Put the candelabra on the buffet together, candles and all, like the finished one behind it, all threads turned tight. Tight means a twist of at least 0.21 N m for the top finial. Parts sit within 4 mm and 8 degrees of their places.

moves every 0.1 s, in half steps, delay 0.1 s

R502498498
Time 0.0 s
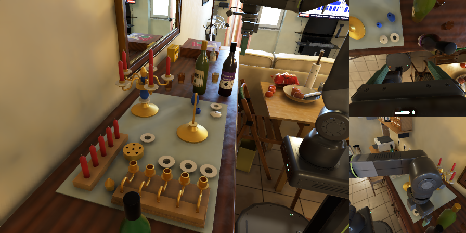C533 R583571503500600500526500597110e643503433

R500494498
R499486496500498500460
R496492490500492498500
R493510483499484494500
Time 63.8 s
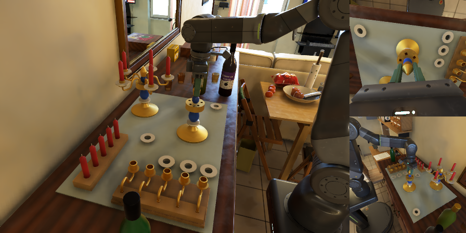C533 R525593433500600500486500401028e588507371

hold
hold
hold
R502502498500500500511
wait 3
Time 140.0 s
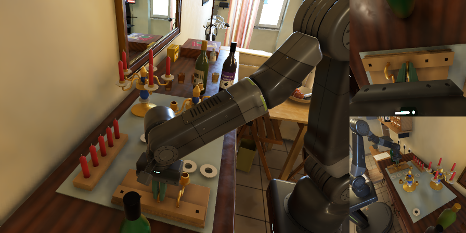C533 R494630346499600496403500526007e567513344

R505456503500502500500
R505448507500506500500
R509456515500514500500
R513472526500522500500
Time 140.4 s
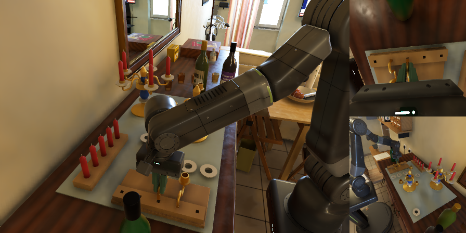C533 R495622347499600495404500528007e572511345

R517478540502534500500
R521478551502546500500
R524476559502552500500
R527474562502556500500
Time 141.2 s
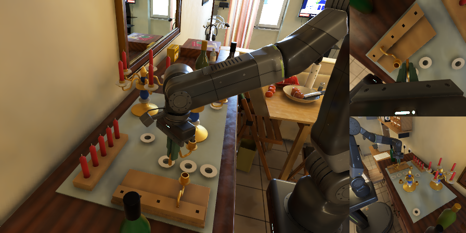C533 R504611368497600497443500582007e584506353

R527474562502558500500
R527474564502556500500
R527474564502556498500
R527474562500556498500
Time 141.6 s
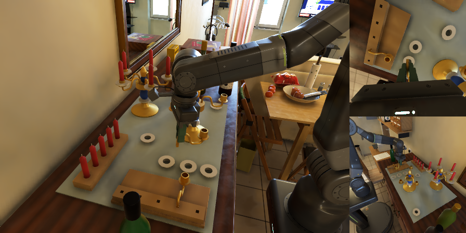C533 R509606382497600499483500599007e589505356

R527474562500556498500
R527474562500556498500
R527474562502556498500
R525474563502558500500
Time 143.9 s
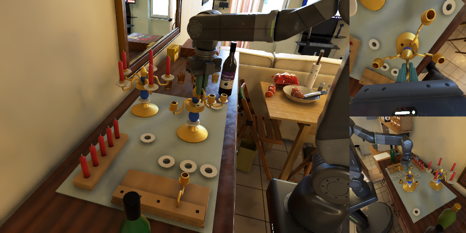C533 R527589425500600500593500536007e594504366

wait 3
R502500498
R502504498
R502508498
R502510500
R502508500
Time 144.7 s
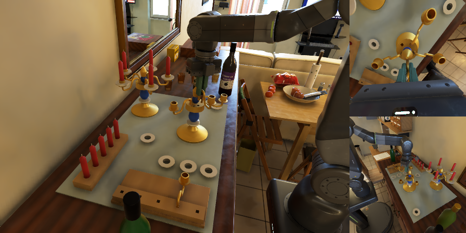C533 R527589425500600500593500536007e593504366

R502508498
R502508498
R502508500
R502508500
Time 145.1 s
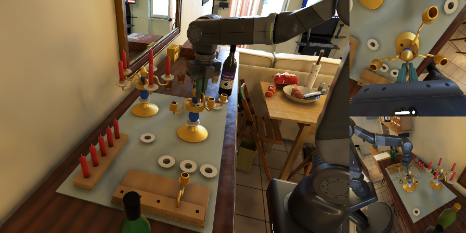C533 R527592425500600500593500536007e593505366

R502508498
R502508498
R502508498
R500508500
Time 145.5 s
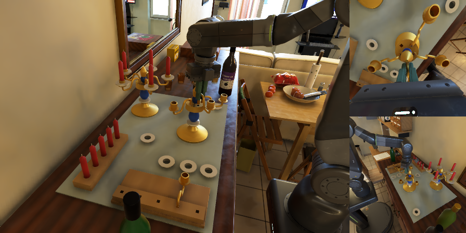C533 R527594425500600500593500536007e592505367

R500508500
R502510498
R502510498
R502510498
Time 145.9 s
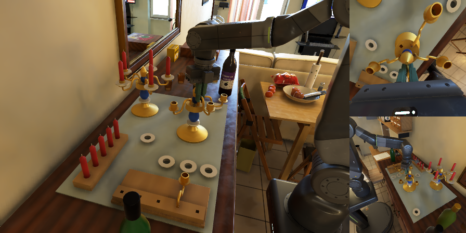C533 R527596425500600500593500536007e592505367

R502508498
R502508498
R502508500
R502508500
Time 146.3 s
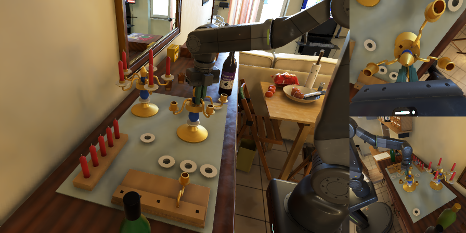C533 R527599425500600500593500536007e591505368

R502506498
R502504498
hold
hold
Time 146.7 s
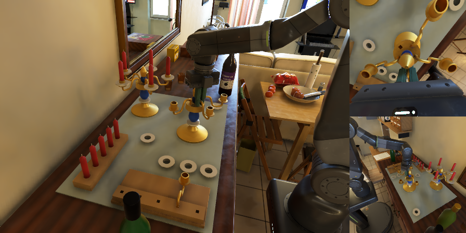C533 R527600425500600500593500536007e590505368

hold
R502498498500500500510
hold
hold
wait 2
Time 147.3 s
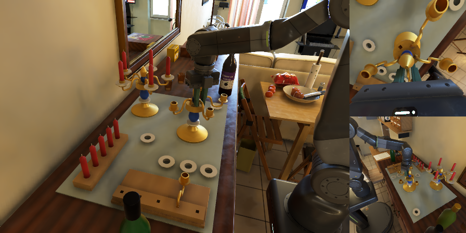C533 R527600425500600500593500536017e590505368

hold
R500492500
R500480500
R501462494500500500507
R500444486
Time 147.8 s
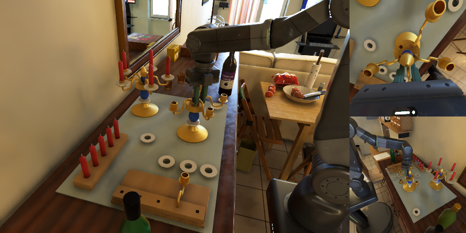C533 R527598425500600500593500536017e591505368

R496442468
R490452445
R484472422500504500500
R479494404500508500500
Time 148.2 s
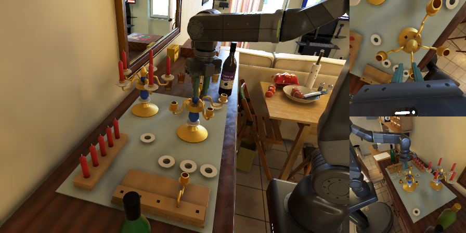C533 R525587417500600500593500536024e596504363

R477520394498516500500
R477540390498524500500
R477552390496528501500
R477558390496530501500
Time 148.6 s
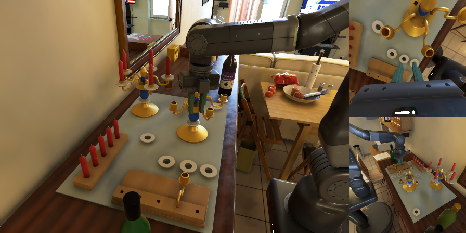C533 R521591397500600500597500525024e599503357

R477558392496530501500
R477558392498530500500
R475558393498530500500
R475558391496530501500
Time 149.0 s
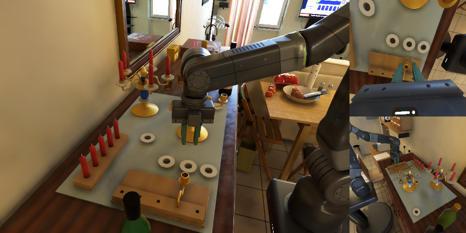C533 R515605370501600498600499500024e595503354

R478556396496528501500
R480550406496526501500
R483540426496522501500
R489528447498516502500
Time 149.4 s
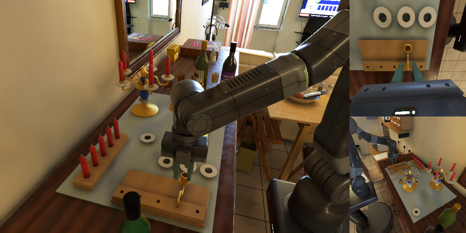C533 R509616349500600496598499480024e587505348

R494518467498510502500
R497510482
R499504492498502500500
hold
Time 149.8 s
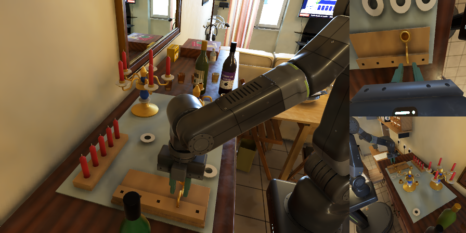C533 R508620342499600496596500474024e583507345

hold
R502500502
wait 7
R501498504
hold
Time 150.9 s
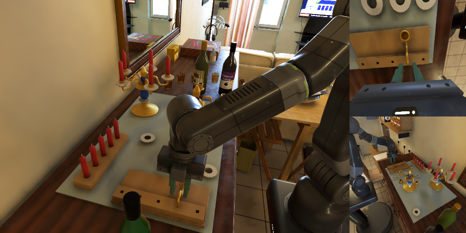C533 R508620342499600495596500473024e583507345

hold
hold
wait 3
R504508501
R504518501
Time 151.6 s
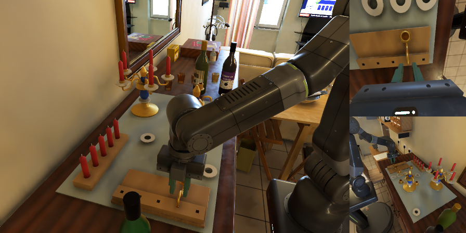C533 R507620342499600495596500473024e583507345

R502528502
R502536500
R502532500
R502524502
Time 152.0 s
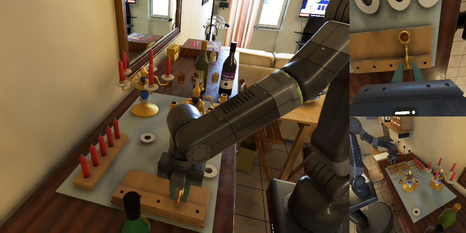C533 R508627342499600495596500473024e580508344

R502514502
R502506500
R502502500
hold
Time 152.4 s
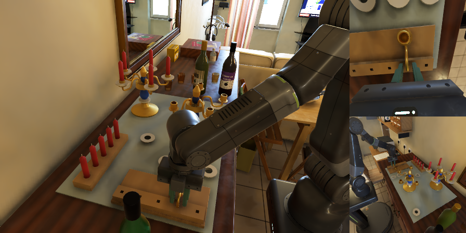C533 R508630342499600495596500473024e577509344

hold
R502498502500500500476
hold
hold
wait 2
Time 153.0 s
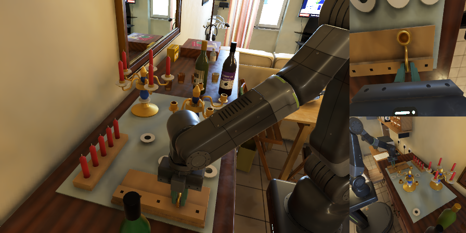C533 R508630342499600495596500473014e577509344

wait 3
R502486500
R500468502
R501444504500498500500
R500424510500496500500
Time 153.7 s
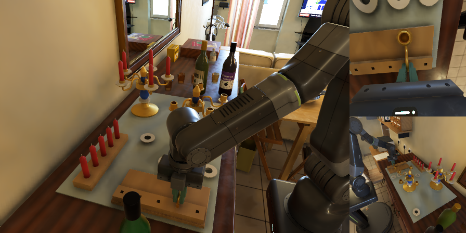C533 R508628342499600496596500473007e579508344

R495416527500490500500
R488420547502482500500
R480432572502474500500
R476444594502466500500
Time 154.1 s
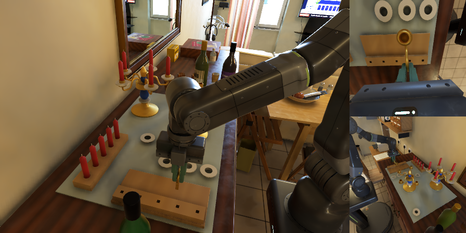C533 R506610348499600496598500481007e587505348

R472450606502462500500
R470450609502460500500
R468450609502460500500
R469450611504460501500
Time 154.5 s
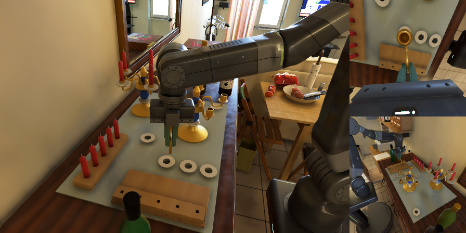C533 R500598370501600496600500509007e584506353

R471452611504460501500
R472452608502460502500
R479454611502458500500
R489458614502456500500
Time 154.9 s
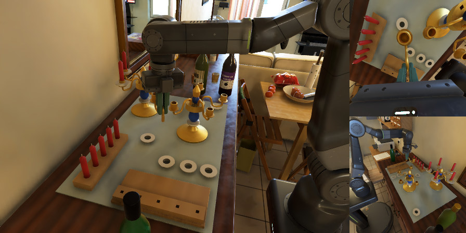C533 R494588394501600498592500538007e577509361

R509470612502456502500
R531484606502458502500
R555500596502462502500
R572512585502464502500
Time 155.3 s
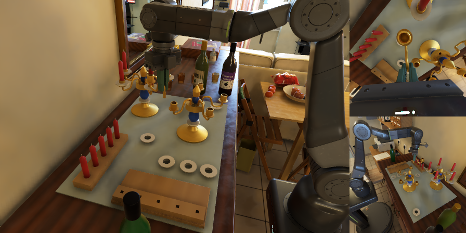C533 R495581419501600498575500566007e572512370

R581522567502470502500
R578526549502478502500
R560522532502486500500
R542514519502490500500
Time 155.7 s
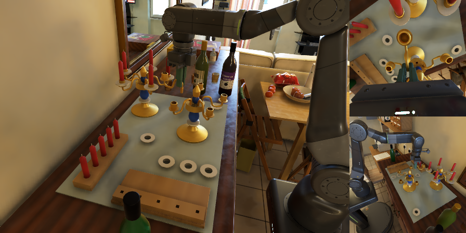C533 R509585433500600499560501580007e580510374

R524508510502494500500
R515502503
hold
hold
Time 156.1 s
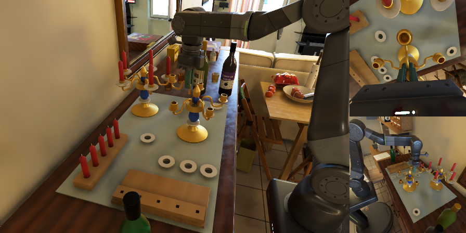C533 R517588438500600500555500584007e582509375

hold
hold
hold
R501498496
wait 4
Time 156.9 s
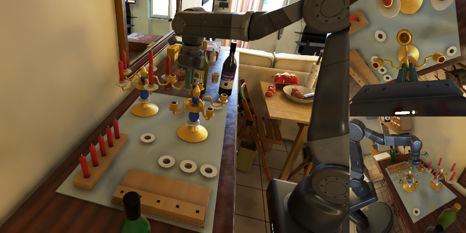C533 R517588437500600500555500584007e583509374

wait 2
R504500497
R504504497
R502508498
R502508500
R502508500
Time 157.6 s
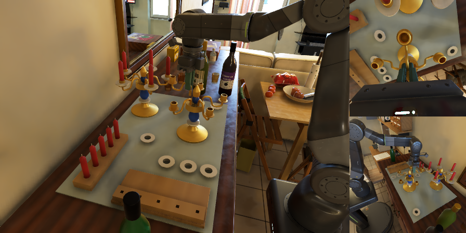C533 R518590437500600500555500584007e582509375

R504508499
R504508497
R502508498
R502508498500498500500
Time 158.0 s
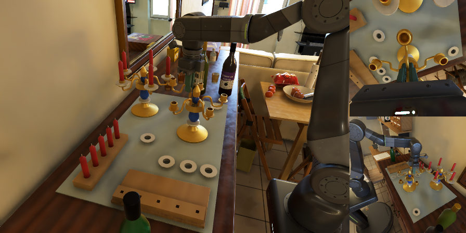C533 R518592437500600500555500584007e582509375

R502508498
R504508497
R502508500
R502508500
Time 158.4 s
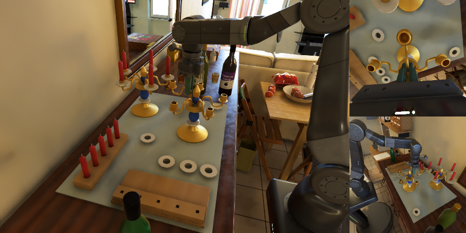C533 R518595437500600500554500584007e582509375

R502508498
R502508498
R502508498
R502510498
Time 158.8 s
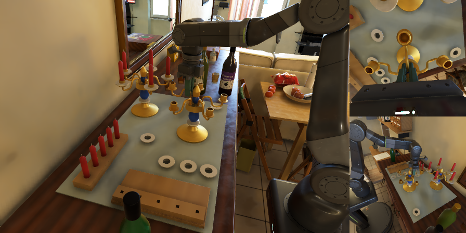C533 R518597437500600500554500584007e581510376

R502510498
R502508498
R504506497
R504506497
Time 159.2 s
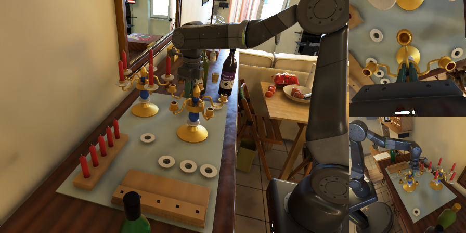C533 R518599437500600500554500584007e580510376

R502506498
R502506498
hold
hold
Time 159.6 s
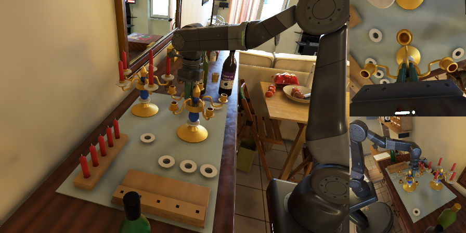C533 R518600437500600500554500584007e580510376

R504500499500500500510
hold
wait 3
R502498498
R502490498
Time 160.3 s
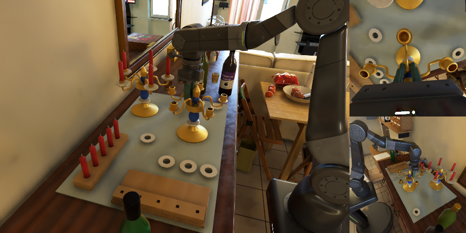C533 R518601437500600500554500584017e580510376

R502478498
R497464496
R493448493500502500500
R478444488500506500540
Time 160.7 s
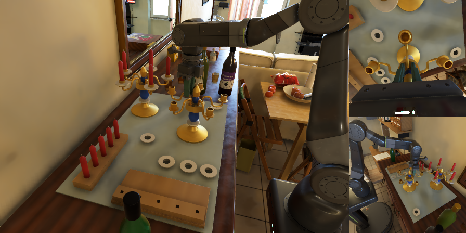C533 R517595437500600500554500584017e581510376

R460454479500510500540
R444478471500514500540
R436500469500516500540
R438524470500516500528
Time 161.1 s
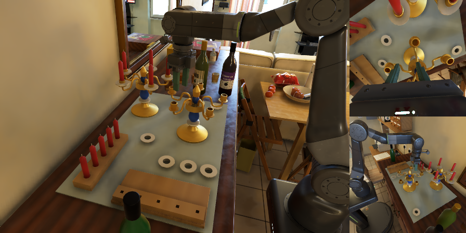C533 R509587433501600500560500580044e578510374

R447550473500514502500
R451574476500512502500
R451592476500512502500
R451602474500512500500
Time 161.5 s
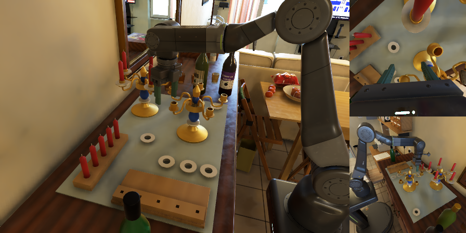C533 R497598428501600500568499573072e569515375

R451602474500512500500
R453596476500510502500
R460586479500510502500
R469568483500508502500
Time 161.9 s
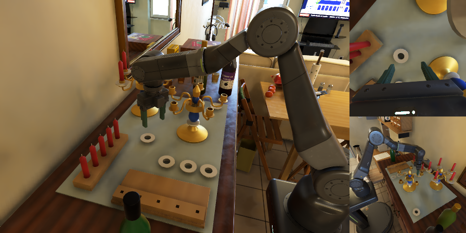C533 R484623422501600500575499566072e556523377

R478546488500506502500
R486528492
R493514495500502500500
R499506496
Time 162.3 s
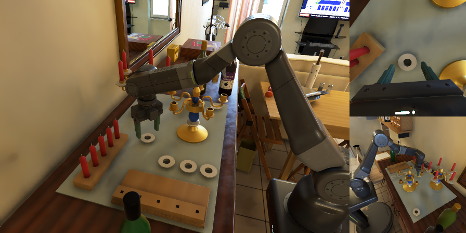C533 R479632420500600500578500563072e549528377

R502500498
R502498500
hold
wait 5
R502508500
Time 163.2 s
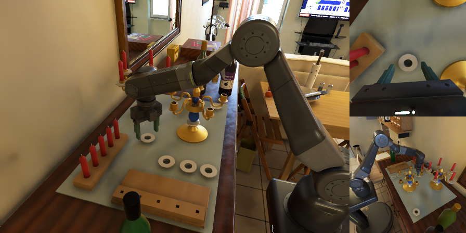C533 R479633420500600500578500563072e548529377

R504518499500500502500
R504524499
R502524500
R500518500
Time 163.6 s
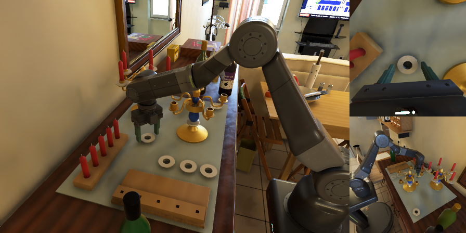C533 R479637420500600500578500563072e547530378

R502508500
R502502498
hold
hold
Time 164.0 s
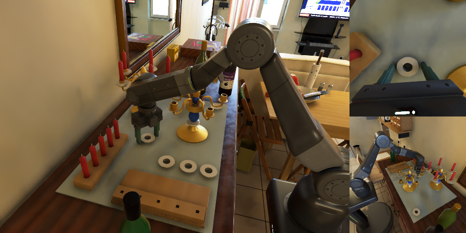C533 R479639420500600500578500563072e546531378

R502498500500500500482
hold
hold
hold
hold
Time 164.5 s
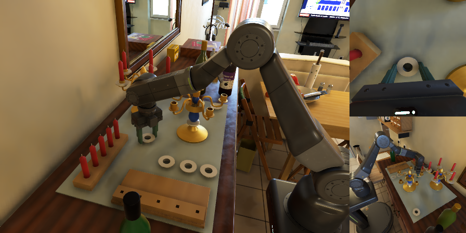C533 R479639420500600500578500563058e546531378

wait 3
R502484500
R502466500
R502440498
R502418498
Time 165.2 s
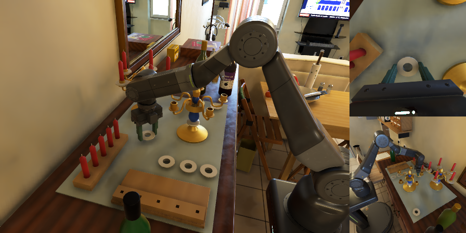C533 R479634420500600500578500563057e547530378

R502394500
R507382503
R520382513498500500500
R535388524
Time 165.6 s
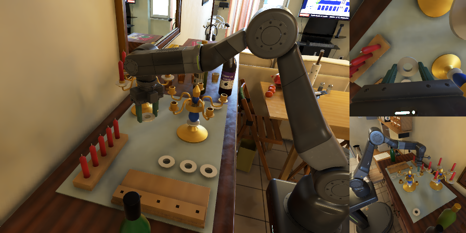C533 R480611421499600500578500563057e554523375

R556402539
R572418552
R586434562
R593450569498500500500
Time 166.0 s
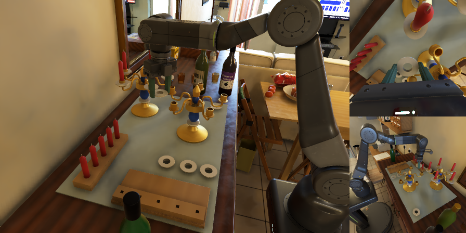C533 R493591430499600499578501563057e565517376

R598468572
R598482572
R598492570500500498500
R595498569498500498500
